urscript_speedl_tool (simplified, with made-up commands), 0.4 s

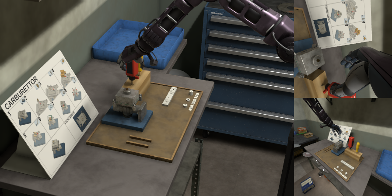R -40 860 1607, 13 83 54, -99 12 5, 52, tips 12 7 105, 18 72 105, 3 73 105, -10 74 102, -24 75 92. Base. Camera 2002, 1 53 85, 100 -1 0

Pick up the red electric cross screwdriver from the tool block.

speedl(in_tool([-0.108, 0.009, 0.006, 0.41, 0.42, 0.15]), a=5)
rq_move(85)
set_thumb([0.000, 0.000, 0.000])
set_index([0.000, 0.000, 0.000])
set_middle([0.000, 0.000, 0.000])
set_ring([0.000, 0.000, 0.000])
set_little([0.002, -0.002, 0.000])
set_base([0.000, 0.000, 0.000])
